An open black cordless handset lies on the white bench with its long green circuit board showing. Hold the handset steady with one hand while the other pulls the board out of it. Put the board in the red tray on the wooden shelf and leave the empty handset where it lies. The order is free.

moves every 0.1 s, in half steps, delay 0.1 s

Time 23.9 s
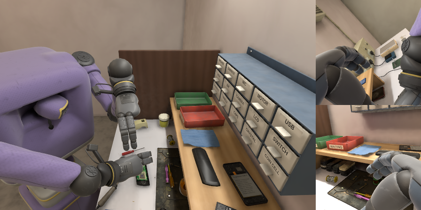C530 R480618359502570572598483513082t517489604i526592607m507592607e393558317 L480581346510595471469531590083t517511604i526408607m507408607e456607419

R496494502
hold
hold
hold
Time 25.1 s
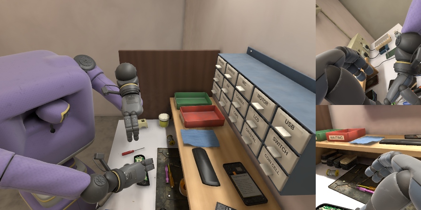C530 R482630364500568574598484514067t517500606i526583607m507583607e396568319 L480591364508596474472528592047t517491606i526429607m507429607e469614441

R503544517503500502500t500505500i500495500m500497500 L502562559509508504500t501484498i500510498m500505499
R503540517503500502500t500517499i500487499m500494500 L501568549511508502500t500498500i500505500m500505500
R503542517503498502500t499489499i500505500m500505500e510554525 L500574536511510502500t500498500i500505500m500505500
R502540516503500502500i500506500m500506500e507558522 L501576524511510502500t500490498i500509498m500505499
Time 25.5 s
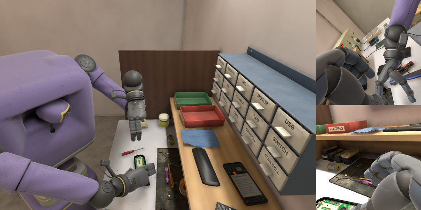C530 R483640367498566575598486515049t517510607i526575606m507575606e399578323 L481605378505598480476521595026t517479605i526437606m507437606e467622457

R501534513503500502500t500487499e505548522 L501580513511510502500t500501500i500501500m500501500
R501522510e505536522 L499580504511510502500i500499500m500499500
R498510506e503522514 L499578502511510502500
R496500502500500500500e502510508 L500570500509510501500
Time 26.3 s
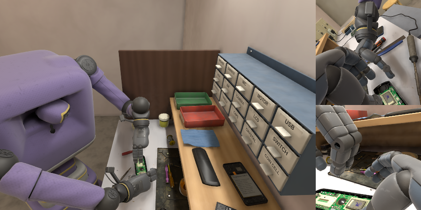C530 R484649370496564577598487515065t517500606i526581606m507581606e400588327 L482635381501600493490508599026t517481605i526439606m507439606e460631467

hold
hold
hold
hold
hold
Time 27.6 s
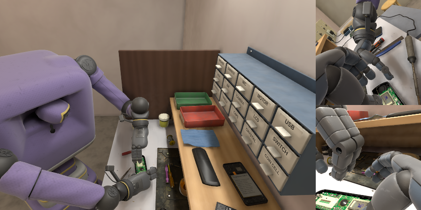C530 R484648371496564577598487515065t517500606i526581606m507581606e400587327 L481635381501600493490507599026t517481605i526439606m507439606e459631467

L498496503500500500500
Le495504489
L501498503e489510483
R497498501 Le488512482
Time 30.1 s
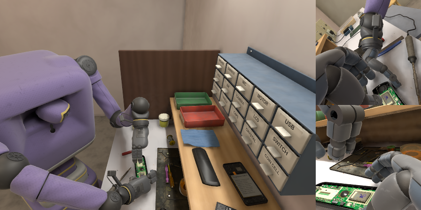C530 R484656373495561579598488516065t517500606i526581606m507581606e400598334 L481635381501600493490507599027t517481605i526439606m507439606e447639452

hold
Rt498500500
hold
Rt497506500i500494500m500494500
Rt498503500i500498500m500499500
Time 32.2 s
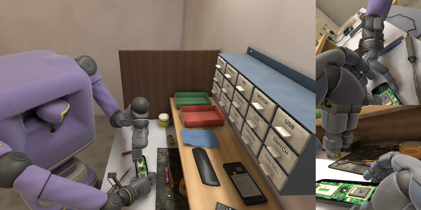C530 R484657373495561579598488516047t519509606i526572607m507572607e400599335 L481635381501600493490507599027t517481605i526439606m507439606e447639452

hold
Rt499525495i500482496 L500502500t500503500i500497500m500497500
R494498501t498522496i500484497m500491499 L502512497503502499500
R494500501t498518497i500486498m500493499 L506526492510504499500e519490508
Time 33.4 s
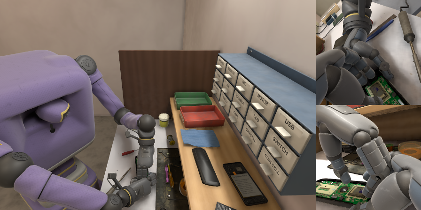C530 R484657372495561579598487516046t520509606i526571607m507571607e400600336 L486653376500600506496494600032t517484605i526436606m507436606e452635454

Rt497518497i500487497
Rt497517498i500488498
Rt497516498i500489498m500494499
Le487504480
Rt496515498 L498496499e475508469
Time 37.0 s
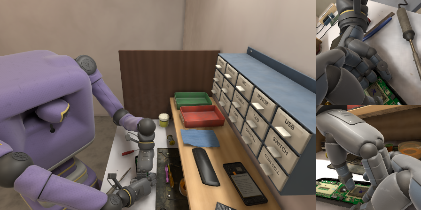C530 R484657372495561579598487516046t520509606i526571606m507571606e400600336 L486655374501600507498493600023t517483605i526445607m507445607e451636452

Lt500500501i500507499m500499499
hold
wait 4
Lt501487498i500509497m500506498
Lt502476494i500516493m500510496
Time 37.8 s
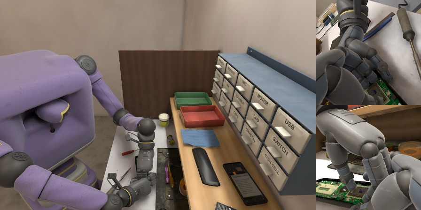C530 R484657372495561579598487516046t520509606i526571606m507571606e400600336 L485655374501600507498493600022t517483606i526445607m507445607e451636452

Lt503469489i500521489m500513495
hold
hold
Rt496516498i500488498m501494499
hold
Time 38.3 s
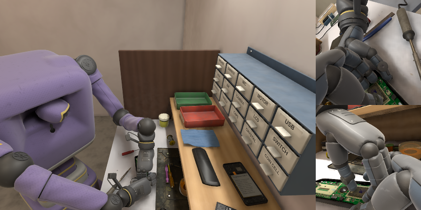C530 R484657372495561579598487516046t520510606i526571606m507571606e400600336 L486655374501600507498493600020t517481606i526445607m507445607e451636452

hold
L498500506
L498496506500498500500
L498490506
L498486503498500499500
L496482502
L494482501498500499500
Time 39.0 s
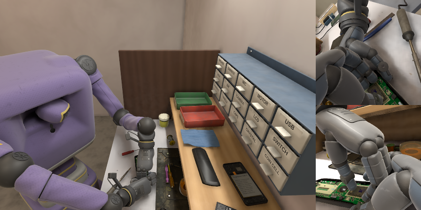C530 R484657373495561579598487516046t520509606i526571606m507571606e400600336 L485654375501600506498494600020t518481606i526445607m507445607e451636452

L496484499
L496486499
L496490499
hold
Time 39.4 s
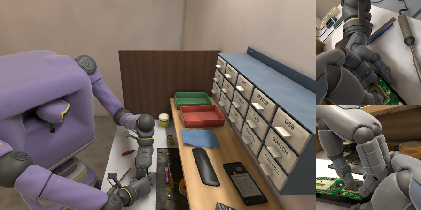C530 R484657372495561579598487516045t520509606i526571606m507571606e400600336 L485651375501600505498495600019t518481606i526446607m507446607e452636452

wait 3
L500498500
hold
hold
L499498502
hold
hold
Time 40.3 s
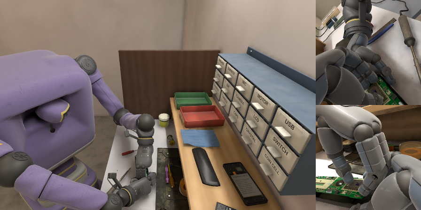C530 R484657372495561579598487516045t520509606i526571606m507571606e400600336 L485651375501600505498495600019t518481606i526446607m507446607e452635452

R495500497t497508499i500494499m500497499 L498486503
R496496495t500501500i500501500m500501500 L496470507
Rt500498500i500502500m500502500 L496450509498496499500
R494494501t500496500i500504500m500504500 L498436513498492499500
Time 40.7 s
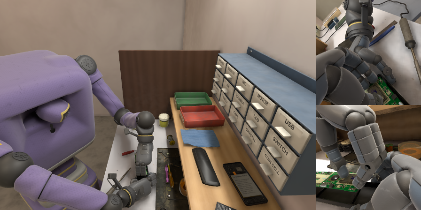C530 R485657372495561579598487516048t520508606i526572606m507572606e400600336 L485647376501600505497495600019t518481606i526446607m507446607e453635452

Rt499490500i500508500m500509500 L506434509498482499500
R494490501t498490500m500510500 L515442503499470497500
R496484495t498494500i500505500m500506500 L521452497499464497500e523480491
R498476489m500502500 L522458495499464497500e525478495
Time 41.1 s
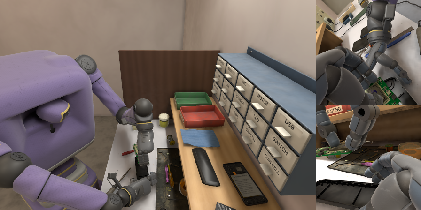C530 R484657372495561579598487516065t519499606i526580606m507580606e400599335 L487634377502600504480497598019t518481606i526446607m507446607e456632450

R493466481t499501500 L524462497499464497500
R488458475t499501500 L524464497498464496500
R477456466 L525464495498464496500
R466458461e482452447 L526464498498464496500
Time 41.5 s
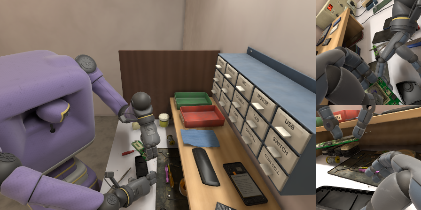C530 R483649367495561579598487516066t517499606i526581606m507581606e399593329 L493626376503600503454499589019t518481606i526446607m507446607e459628448

R464462457e480452451 L524464499498464496500e522476493
R467464459 L525466502497464493500e526474498
R472472470 L529468507497464493500e517478492
R482478481 L529466507496464495500
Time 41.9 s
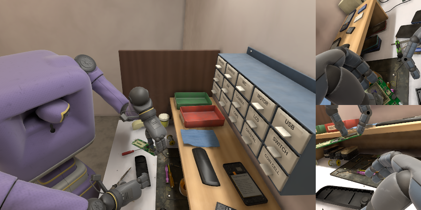C530 R476642358496561579598487515066t517499606i526581606m507581606e394583316 L500618376506600502431503572019t518481606i526446607m507446607e463624446

R489488491 L529466510494464494500
L531468511494464494500
L533468512494466494500
L532468514496464492500
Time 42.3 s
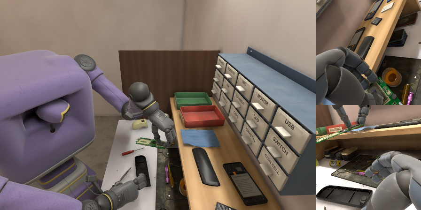C530 R475640356495561579598487516066t517499606i526581606m507581606e392580313 L507612378510599501414508550019t518481606i526446607m507446607e465620443

L532468514494464491500
L532470514494466491500
L532470517496466492500
L532468517494464494500
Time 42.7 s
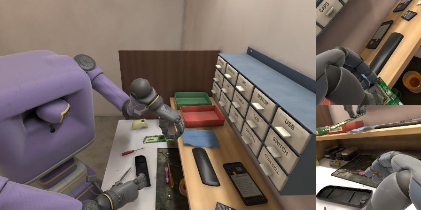C530 R475640356495561579598487516066t517499606i526581606m507581606e392580314 L515605381516599500404516525019t518481606i526446607m507446607e467616440

L532468514493464493500
L532470514496466492500
L524478511497474493500
L514484507498482496500
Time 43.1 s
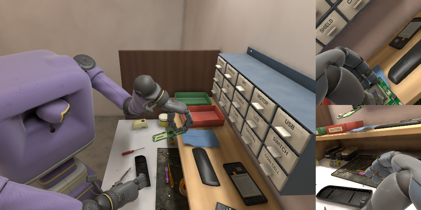C530 R475640356495561579598487516066t517499606i526581606m507581606e392580314 L523599384521598501402521499019t518481606i526446607m507446607e469611437

L506490506
L499494502498498499500
hold
L497498501
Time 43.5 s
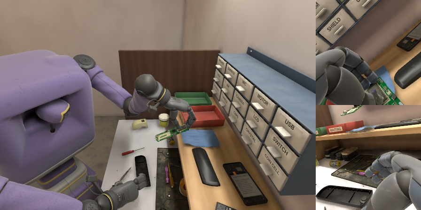C530 R475640356495561579598487516066t517499606i526581606m507581606e392580314 L524598385522597501403522493019t518481606i526446607m507446607e469609436

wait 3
R499498502
hold
hold
R497498501
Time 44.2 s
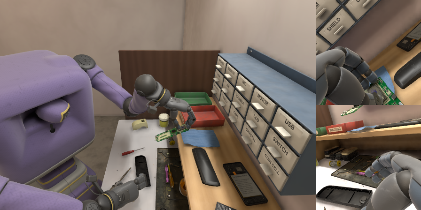C530 R475640356495561579598487516066t517499606i526581606m507581606e392580314 L524598385522597501403522493019t518481606i526446607m507446607e469609436

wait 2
Le484508477
Le469516463
L498496499e466516461
Le466512461
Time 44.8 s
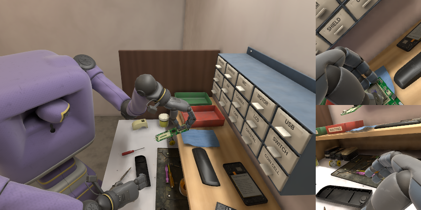C530 R475640356495561579598487516066t517499606i526581606m507581606e392580314 L524598385522598501403522493019t518481606i526446607m507446607e466611432

Le474508471
hold
L498498503
hold
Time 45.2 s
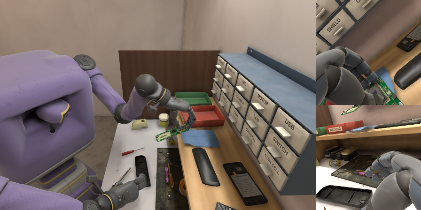C530 R475640356495561579598487516066t517499606i526581606m507581606e392580314 L524598385522597501403522493019t518481606i526446607m507446607e461613426

hold
L499496502
L501496513499498502500
L508498527501494503500
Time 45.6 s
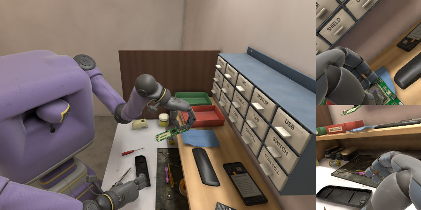C530 R475640356495561579598487516066t517499606i526581606m507581606e392580314 L524598385522598501403522493019t518481606i526446607m507446607e461613427

L516500552499490504500
L525500571500486507500
L533498584500484507500
L540498591500482507500
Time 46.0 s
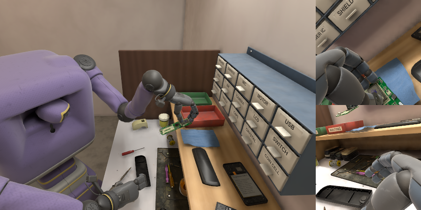C530 R475640356495561579598487516066t517499606i526581606m507581606e392580314 L529599398517598503403518484019t518481606i526446607m507446607e463614431

L544500589501482510500
L547500584501484510500
L554500579500484507500
L558500572501486506500
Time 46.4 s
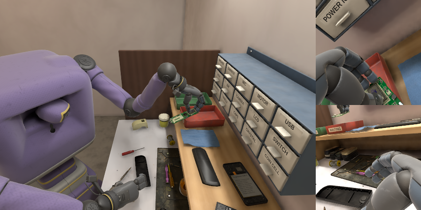C530 R475640356495561579598487516066t517499606i526581606m507581606e392580314 L539599417510599505405511472019t518481606i526446607m507446607e469612438

L560500566501488506500
L555500555499490504500
L543498540501492503500
L525496524
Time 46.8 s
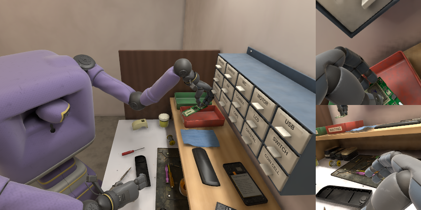C530 R475640356495561579598487516066t517499606i526581606m507581606e392580314 L552600430505600506407507464019t518481606i526446607m507446607e475606444

L511496509500498500500
hold
L497496501
hold
hold
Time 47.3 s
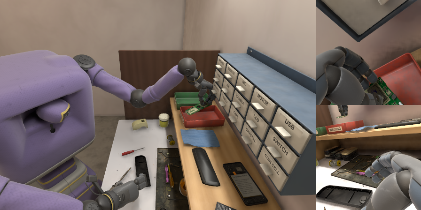C530 R475640356495561579598487516066t517499606i526581606m507581606e392580314 L555600433505600506408507462019t518481606i526446607m507446607e476603445

hold
L496496499
hold
L496496499
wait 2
L507510507
L516526513499500502500
L514538512497500505500
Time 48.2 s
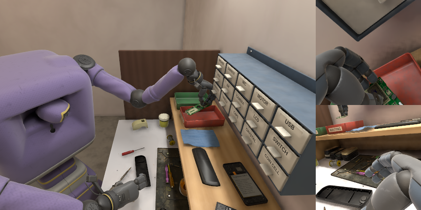C530 R475640356495561579598487516066t517499606i526581606m507581606e392580314 L555601433505600506408507462019t518481606i526446607m507446607e476604446

L508544506494500506500
L503544502493500507500
L500540500493500510500
L497530501494500508500
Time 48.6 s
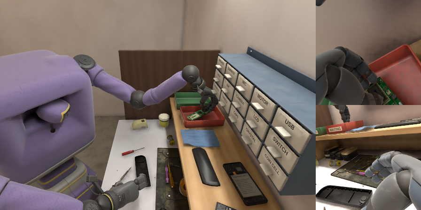C530 R475640356495561579598487516066t517499606i526581606m507581606e392580314 L558611434500600502407501462019t518481606i526446607m507446607e476606447

L497520501497500505500
L497514501
L497508501499500502500
L496502499
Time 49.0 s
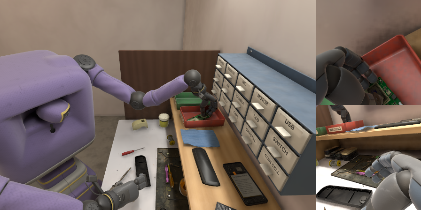C530 R475640356495561579598487516066t517499606i526581606m507581606e392580314 L558617434495600499408496462019t518481606i526446607m507446607e475607448

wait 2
L497496501
hold
L497500501499500502500
L497504501
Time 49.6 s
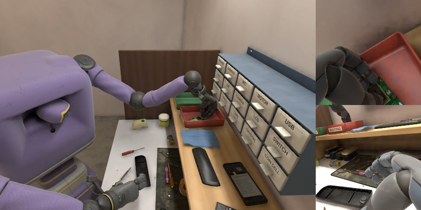C530 R475640356495561579598487516066t517499606i526581606m507581606e392580314 L558618434495600499408495462019t518481606i526446607m507446607e475608448

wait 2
L497500501t502472490i500519490m500511495
L497496501t500483495i500508495m500503497
L497494501t499496499i500496499m500495499
L497492501t499501500i500492500m500492500
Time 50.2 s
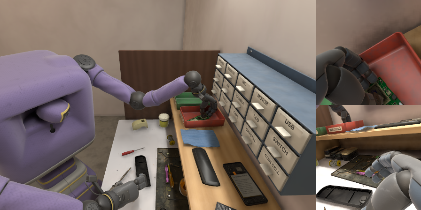C530 R475640356495561579598487516066t517499606i526581606m507581606e392580314 L558618434494600499408494462020t518481606i526446607m507446607e475607448

L496484499501500498500t499503500i500492500m500492500
L496476499503500495500i500495500
L493462500507500490500i500498500m500498500
L488450499508500488500
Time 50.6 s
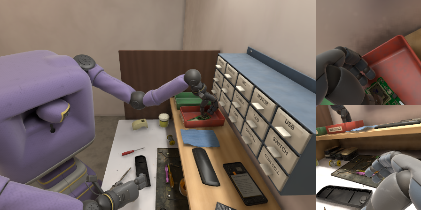C530 R475640356495561579598487516066t517499606i526581606m507581606e392580314 L558615434496600500407496462029t517482606i526437607m507437607e475607447

L479440498508500488500i500501500
L473434497507500490500
L466436497506500492500
L464442496
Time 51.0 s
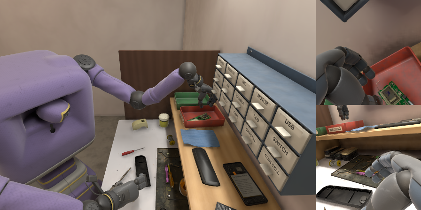C530 R475640356495561579598487516066t517499606i526581606m507581606e392580314 L555603434504600505408506462030t517483606i526437607m507437607e476606447

L466456497501502498500
L473470497
L484486499
hold
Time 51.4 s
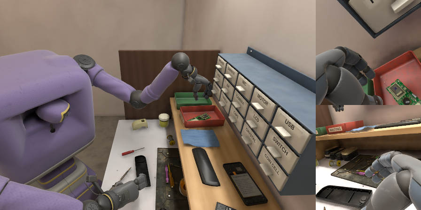C530 R475640356495561579598487516066t517499606i526581606m507581606e392580314 L549594433506600507407508463030t517483606i526437607m507437607e476605445

L497496501
hold
hold
hold
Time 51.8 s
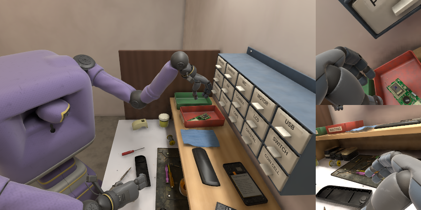C530 R475640356495561579598487516066t517499606i526581606m507581606e392580314 L548594433506600507407508463030t517483606i526437607m507437607e476604445

hold
hold
hold
hold
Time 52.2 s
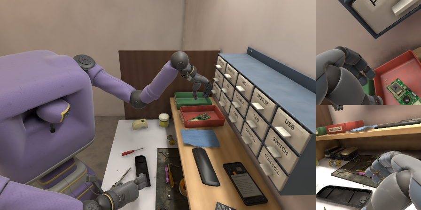C530 R475640356495561579598487516066t517499606i526581606m507581606e392580314 L548594433506600507407508463030t517483606i526437607m507437607e476604445

done
